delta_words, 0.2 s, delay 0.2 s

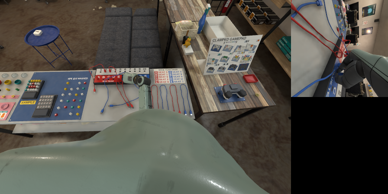R -128 805 603, 2 73 68, -99 -8 12, 1, tips 17 42 148, 22 70 150, 9 54 76, -14 52 68. Base. Camera 861, 0 88 47, 100 0 0

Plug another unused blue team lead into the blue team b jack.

R right 4 down 2 tipnear 1 ccw 3 close 1t504514495i502485495m500500500r499500500 B500500500
